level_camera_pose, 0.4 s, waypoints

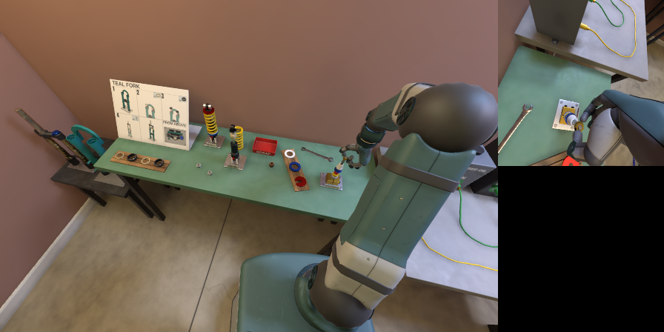R 382 628 505, -44 80 41, 58 60 -55, 10, tips 17 29 107, 18 65 108, 6 43 73. Base. Camera 798, 0 80 60, 100 0 0
R596657376456580541558560445010t500500500i500500500m500500500 B500500500

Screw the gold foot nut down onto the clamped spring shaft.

R596657375440580493579560509009i500499500
